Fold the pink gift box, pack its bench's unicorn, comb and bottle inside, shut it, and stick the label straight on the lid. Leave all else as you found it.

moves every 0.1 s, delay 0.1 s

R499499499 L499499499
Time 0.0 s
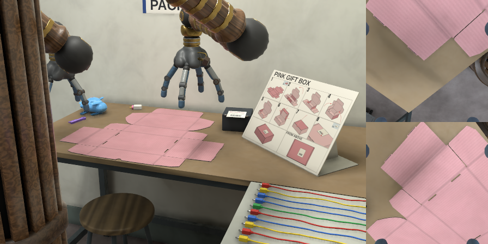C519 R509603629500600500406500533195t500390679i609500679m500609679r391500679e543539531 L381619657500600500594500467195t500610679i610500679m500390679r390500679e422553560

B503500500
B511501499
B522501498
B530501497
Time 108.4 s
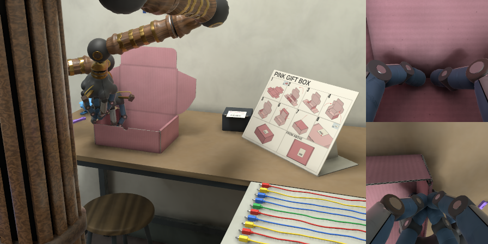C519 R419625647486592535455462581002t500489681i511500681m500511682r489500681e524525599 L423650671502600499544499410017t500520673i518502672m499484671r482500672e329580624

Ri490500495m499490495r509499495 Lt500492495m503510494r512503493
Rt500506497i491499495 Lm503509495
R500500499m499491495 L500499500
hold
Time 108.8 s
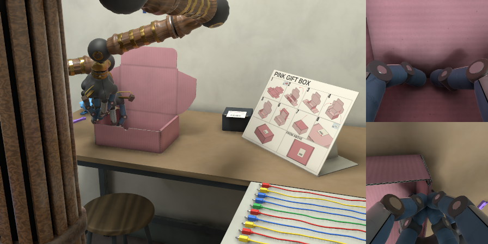C519 R419625647486592535455462581002t500489681i511500681m500511682r489500681e524525599 L423651671502600499544499410016t500520673i517502672m499484671r483500672e329580624

Rt500506496i491500495r509499495 L500499499
Rt500505496m499491495 Lr512504493
Rm500492495
R500502498i492500495
R500506498m499492495r508499495
R501510499
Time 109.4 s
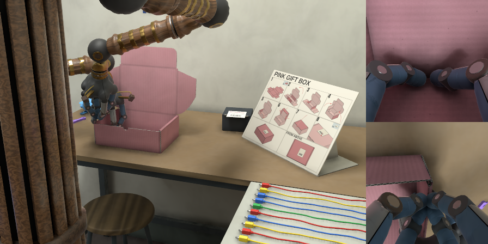C519 R419626647486592535455462581003t500488680i511499681m500511681r489499681e524526599 L423651671502600499544499410016t500520673i517502672m499484671r483500672e329580624

R501512499 Lm503508495
R501511498t500505497 L501500499m504508495
R501512498i494499497m500492496 L501501498
R500514499m500492495 L500501499i490497494r512505492
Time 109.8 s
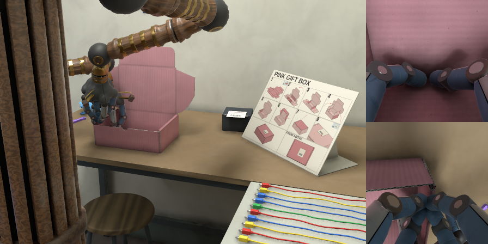C519 R419629647485592536455462581003t500489679i509501679m498512681r489499680e524529598 L423651671502600499544499410015t500519672i516502672m499484671r483500672e330580624

Ri497497499r508499496 L500499499m502509495
Rt500504497i498496499
hold
Rm501491496r507499496
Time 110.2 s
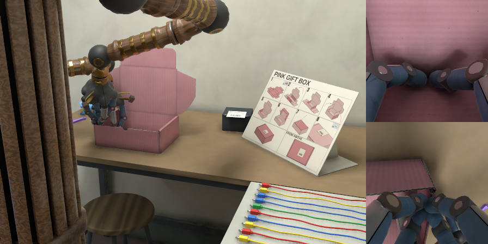C519 R419630647485592537455460580005t500488679i506502677m496513681r489499680e524530598 L423652671502600500544499410014t500518672i516502672m500485671r484500671e330580623

R502511499m501492496 L500499499i490496494
R502514499r507500496 L500500499
R501516499i499496500 Lm502508495
L500500499r511506493
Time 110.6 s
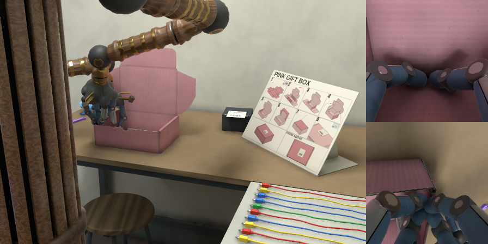C519 R419630647485592537455460580005t500487679i506502676m496513680r489498680e524530598 L423652671502600500544499410014t500518672i516502672m500485671r484500671e330580623

R502515500t500504498i500495500
Rm501492497 Lm502507496
Rm501491498
R503504499t500502498i502495501m500493499r505501497e497495503 Lt500496497i494497496m501504498r506504496
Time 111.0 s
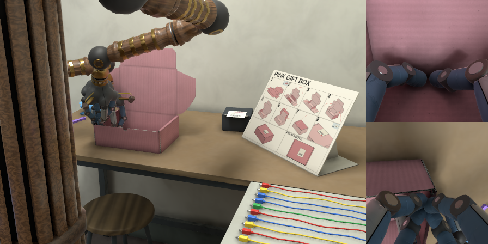C519 R419631647485591538455460580006t500487679i506501676m496513680r489498680e524531597 L423652671501600500544499410014t500518672i517502672m499485670r484500671e330580623

R507481498t500491500i514495503m500506502r492501500e503480503 L499500498500500499500t500499500i499500500m500501500r501501500
R516461495496500499500t500480500i530496503m499525502r471501503e516469497 L498501498500500498500t500501500i501500500m500499500r499500500
R533458487494500500500t500471501i533498501m500532498r470501500e533465485 Lt500502500i502500500m501498500r498500500
R548470479493500501500t500479500i526500501m501526498r476501499e543467474 Lt500502500i503499500m501497500r498500500
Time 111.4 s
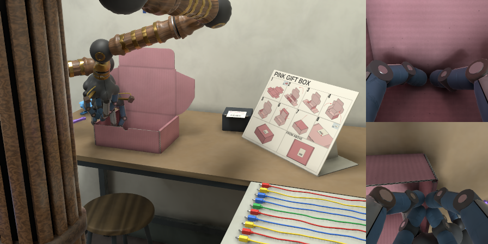C519 R422623646486593535455462581020t500478679i518497678m496518682r481499680e528524597 L423652671503600499544498410015t500519673i517503672m498485670r484500671e329581623

R557479478492500501500t500490499i513501500m502513497e545473467 L500500498t500503500i503499500m501497500r497501500
R560486479492500501500i504501500m502504499r496501499e543477463 Lt500511503i513498503m501487504r487501504
R560492481493500501500t500501500i500502500e541480460 Lt500518505i516498505m501482506r482501506
R561497482494500500500t500501500m501499500r501500500e539481458 Lt500514504i515498505m501483506r484500506
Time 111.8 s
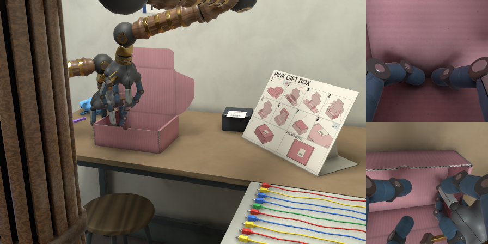C519 R445613638484595525455470584065t500458679i542497679m498542679r458500679e547511584 L423652671503600499544498410025t500524673i522502673m499480671r479500672e328581622

R562500483495500500500i499501500e534485457 Lt500508503i510499504m500488505r489500504e502497503
R561501484495500500500t500501500i499501500r501500500e530487457 L499489499t500503502i506499502e502495503
R561502485495500500500m501499500e526488459 L499464499t500503502m500496502e499487510
R561503485495500500500i499501500e522489460 L497444499500501500500i502500501r498500501e495481516
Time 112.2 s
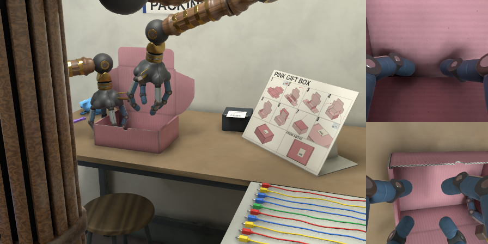C519 R472613631484597518455476586063t500459679i542499679m499541679r459500679e563504565 L423651671503600499544498410057t500539678i537500678m500462678r462500678e328580623

R561502485495500500500m501499500r501500500e519490461 L493437499500505500500e492477517
R560503485495500500500t500501500i499501500m501499500e516493463 L485447498500513499500e484478512
R560503485496500500500e514495465 L470468498501525498500e469481503
R560502486496500500500i499500500e512497467 L459484498502535496500e456484493
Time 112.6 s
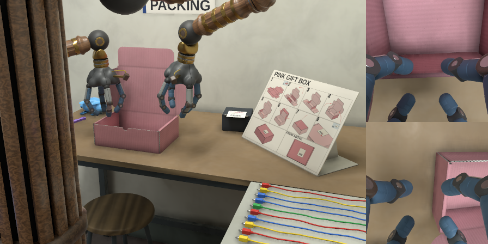C519 R499614625483598511455482588061t500460679i541500679m500541679r460500679e573500547 L420627671504600500536499407060t500540679i540500679m500461679r461500679e323572628

R559502486495500500500e509499471 L454491498503539496500e452484488
R549501488496500500500e506500479 L454493498503539496500e454483486
R526501493 L455494498502539496500e457482485
L455493498502539496500e459480484
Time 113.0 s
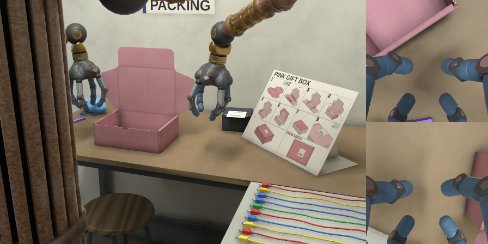C519 R524615619482598505455487589060t500460679i540500679m500540679r460500679e577498532 L402622670510599501481503402060t500540679i540500679m500461679r461500679e302565622

L455494498502539496500e462479483
R498499500 L456494498503538496500e466480483
L457493498503537496500e469481483
L463494498502532497500e475483486
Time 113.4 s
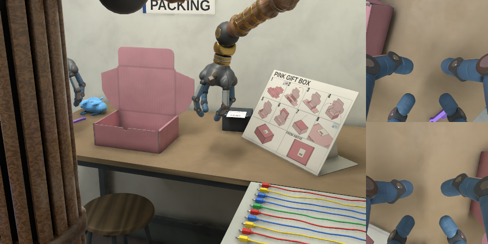C519 R526616619482598505455488589060t500460679i540500679m500540679r460500679e578498531 L383619669517599498430510429060t500540679i540500679m500461679r461500679e284556613

L480496498501519499500
L495499499500506500500
hold
hold
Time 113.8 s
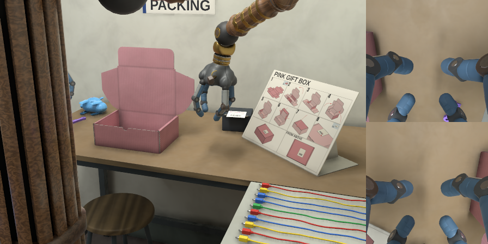C519 R526615619483598505455488589060t500460679i540500679m500540679r460500679e577498532 L373617668518598494412514454060t500540679i540500679m500461679r461500679e277552609

hold
L499499498
hold
R499499499 L499499498
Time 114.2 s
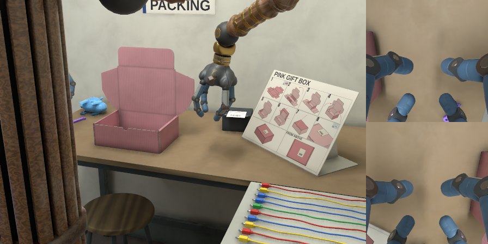C519 R526615619483598505455488589060t500460679i540500679m500540679r460500679e577498532 L373618668518598494412514454060t500540679i540500679m500461679r461500679e277552609

hold
R500499499
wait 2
L499499498
L498499498
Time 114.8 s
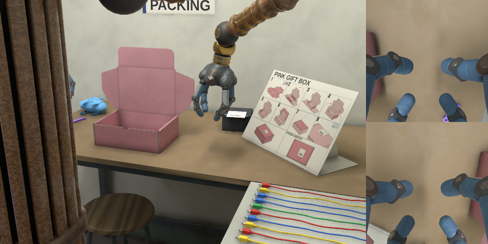C519 R526615619483598505455488589060t500460679i540500679m500540679r460500679e577498532 L373617668518598494412513454060t500540679i540500679m500461679r461500679e277552609

L497499498 B501501498
L496499497500499500500 B501502496
L496500496 B501502495
L494500496500499500500 B502502495
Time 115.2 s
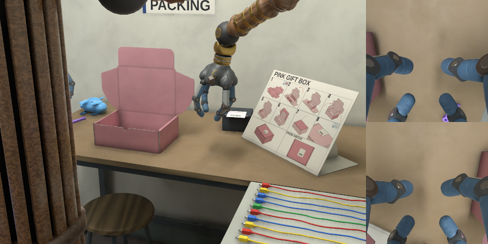C519 R526615619483598505456488589060t500460679i540500679m500540679r460500679e577498531 L372617668518598494412513454060t500540679i540500679m500461679r461500679e276552609

L493499495500498500500 B502502494
L493499494 B502502492
L492499494500498500500 B502502491
L490499493 B503503490
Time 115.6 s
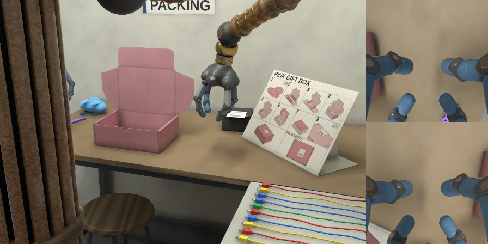C519 R528615617483598505458488590060t500460679i540500679m500540679r460500679e577498529 L372617667518598494412514454060t500540679i540500679m500461679r461500679e276552609

L490500493500498500500 B503503490
L489500493500498500500 B503503489
L488500492500498500500 B503504488
L487499491500497500500 B503504487
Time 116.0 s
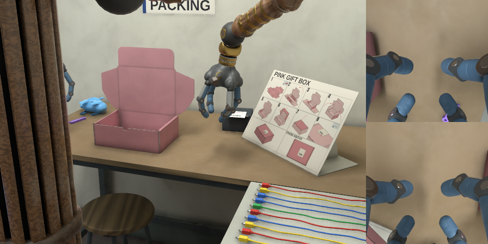C519 R531615615483598506461488591060t500460679i540500679m500540679r460500679e577498525 L372618668518598494412514454060t500540679i540500679m500461679r461500679e275553610

L487499491500497500500 B504504487
L487499491500497500500 B504504486
L487499491500497500500 B504505486
L486500490500497500500 B504505485
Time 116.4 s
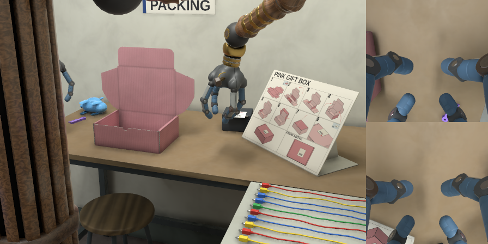C519 R534615612483598507465488593060t500460679i540500679m500540679r460500679e577498520 L372617668519598495413514453060t500540679i540500679m500461679r461500679e274553611

L485500490500497500500 B504504485
L485499490500497500500e491496489 B504504485
L485499490500497501500 B504505485
L484499490500497501500 B505505484
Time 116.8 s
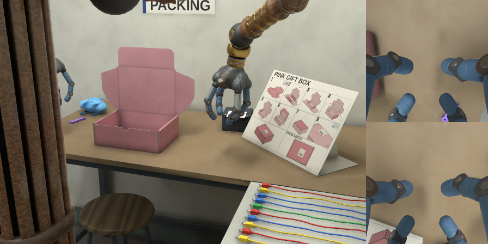C519 R537615608483598507469488594060t500460679i540500679m500540679r460500679e576498515 L372617667518598495413514453060t500540679i540500679m500461679r461500679e272553613

L484500489499497500500 B505505484
L485500490499497500500 B504505484
L485499490500497500500 B504505484
L485498490500497500500 B504504484
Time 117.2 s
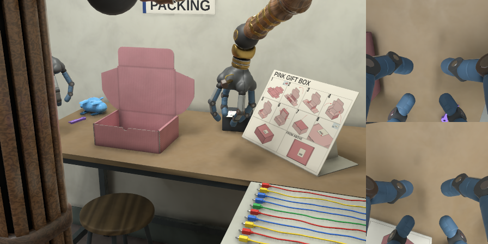C519 R541615604484598508474488596060t500460679i540500679m500540679r460500679e575498509 L372618668518598494413514453060t500540679i540500679m500461679r461500679e272553614

L485499490500497500500 B504504485
L486500490500497500500 B504504485
L486500490500497500500 B504505486
L487499491500497500500 B504505486
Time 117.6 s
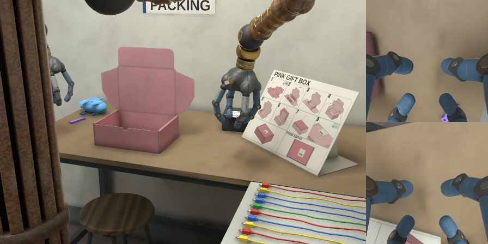C519 R544615600484598509478488597060t500460679i540500679m500540679r460500679e574498503 L372617667519598495413514453060t500540679i540500679m500461679r461500679e271553615

L487499492500498500500 B504504487
L487500492500498500500 B504504487
L489500492500498501500e490485495 B503504488
L490499492500498501500e487469503 B503503489
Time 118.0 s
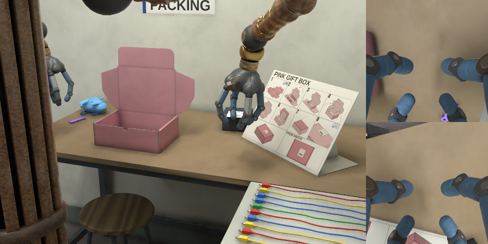C519 R547615597485598510482488598060t500460679i540500679m500540679r460500679e572498499 L372618668519598495413514453060t500540679i540500679m500461679r461500679e271552615

L490498492499498500500e487461507 B503503490
L490499493499498500500e488463506 B503503490
L491499494500498500500e491468505 B502503491
L492499495500498499500e494472504 B502502492
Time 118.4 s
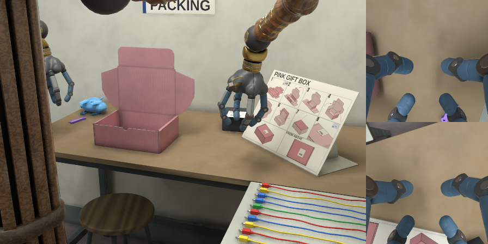C519 R549615594485598510485488598060t500460679i540500679m500540679r460500679e571498495 L372618668518598495413513453060t500540679i540500679m500461679r461500679e268537623

L493499495e496477503 B502502493
L494499495500499500500e497482503 B502502494
L496499496e498487503 B501501495
L497499497e499489503 B501501497
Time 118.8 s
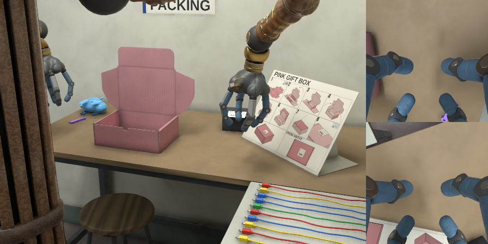C519 R550615592485598510487488598060t500460679i540500679m500540679r460500679e570498493 L372618668518598495413513453060t500540679i540500679m500461679r461500679e267527627

L497499497e500493502 B501501498
L498499498500499500500e500496502
hold
hold
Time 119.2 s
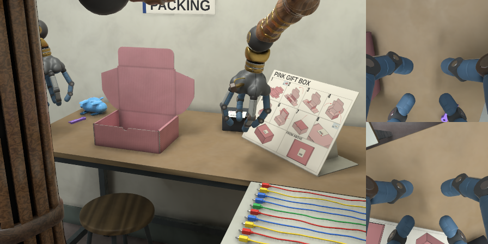C519 R550615592485598510488488598060t500460679i540500679m500540679r460500679e570498492 L372617668518598495413513453060t500540679i540500679m500461679r461500679e267523629

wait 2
L500499499
R500499499
Re500503500 Le500502502
Re500504499 Le500503503
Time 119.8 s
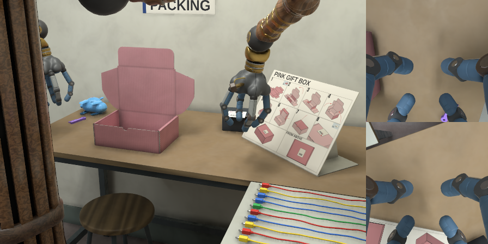C519 R550615592485598510488488598060t500460679i540500679m500540679r460500679e570498492 L372617668518598495413513453060t500540679i540500679m500461679r461500679e267523629

Re499505499 L499498499e500504502
R500498499e499505499 Le500503503
Re499507498 Le500503503
Re499508498 Le500504503
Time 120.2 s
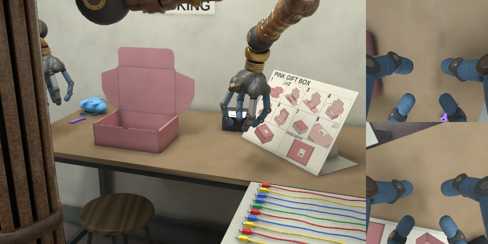C519 R550615591485598510488488598060t500460679i540500679m500540679r460500679e570500491 L372617668518598495413513453060t500540679i540500679m500461679r461500679e267524629

Re499508498 Le500503503
Re499509498 Le500502504
Re498509498 Le501501504
Re498509498 Le501501503
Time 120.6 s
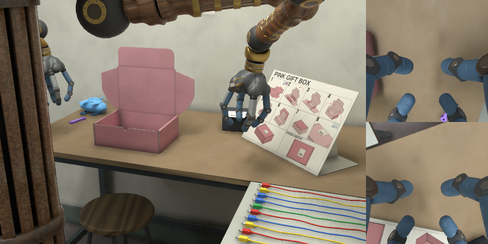C519 R550615591485598510488488598060t500460679i540500679m500540679r460500679e569503489 L372617668518598495413513453060t500540679i540500679m500461679r461500679e266526630

Re498509498 Le501501503
Re498509498 L500500499e501500502
Re498510498 Le502499502
Re498510498 Le502499502
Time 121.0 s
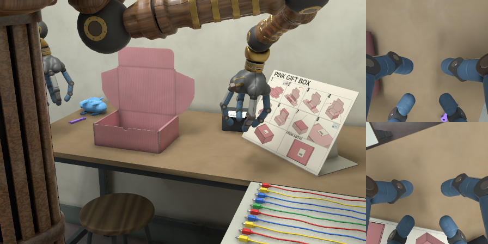C519 R550615591485598510488488598060t500460679i540500679m500540679r460500679e568506488 L372617668518598495413513453060t500540679i540500679m500461679r461500679e266526630

Re498508499 Le502499501
R500500499
Re500505501 Le502498502
hold
